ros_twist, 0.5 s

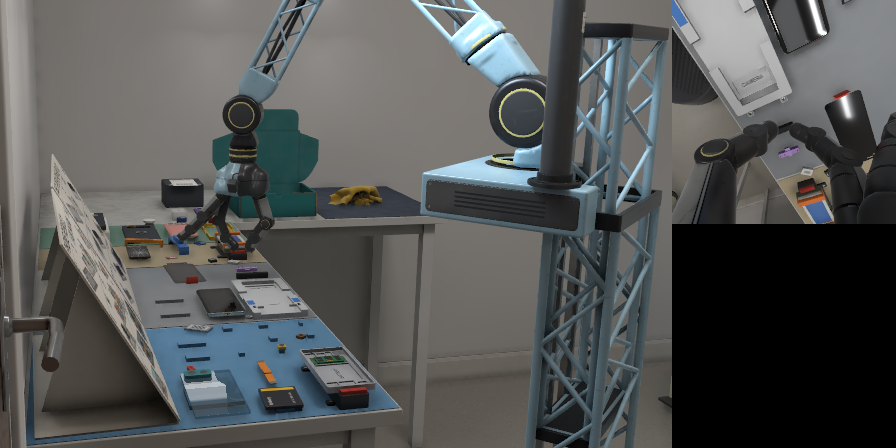R 629 165 897, 0 0 -100, 93 36 0, 13, tips 0 -19 176, 30 123 158, 0 17 178, -30 124 157. Base. Camera -504 1652 1336, 50 -84 -21, -85 -52 3

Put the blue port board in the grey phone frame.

twist: {linear: {x: 0.127, y: -0.099, z: 0.001}, angular: {x: -0.01, y: -0.01, z: -1.23}}
gripper: {position: 0.013}
thumb: {thumb_x: 0.000, thumb_y: 0.000, thumb_z: 0.000}
index: {index_x: 0.000, index_y: 0.000, index_z: 0.000}
middle: {middle_x: 0.000, middle_y: 0.000, middle_z: 0.000}
ring: {ring_x: 0.000, ring_y: 0.000, ring_z: 0.000}
cmd_vel: {linear: {x: 0.000, y: 0.000}, angular: {z: 0.000}}
